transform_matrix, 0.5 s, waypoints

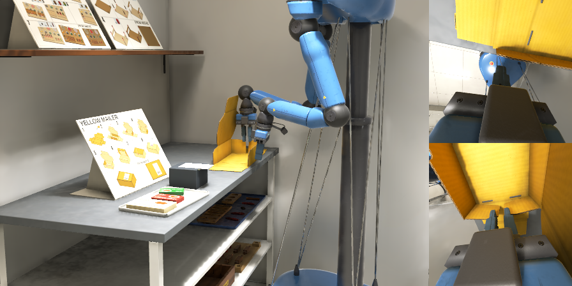R 404 -146 77, -3 0 -100, 100 4 -3, 18. L 271 144 50, 17 -6 -98, 4 -100 7, 0. Base. Camera -305 2378 492, 32 -93 -16, -94 -33 0
right matrix: -0.041 0.999 -0.033 0.404 0.999 0.041 -0.004 -0.146 -0.003 -0.033 -0.999 0.077; gripper: 0.018
left matrix: 0.984 0.044 0.175 0.271 0.054 -0.997 -0.058 0.144 0.172 0.066 -0.983 0.050; gripper: 0.000
base: 0.000 0.000 0.000

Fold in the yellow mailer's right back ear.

right matrix: -0.041 0.998 -0.041 0.403 0.999 0.041 0.000 -0.146 0.001 -0.041 -0.999 0.069; gripper: 0.020
left matrix: 0.984 0.043 0.173 0.290 0.053 -0.997 -0.054 0.139 0.170 0.062 -0.983 0.048
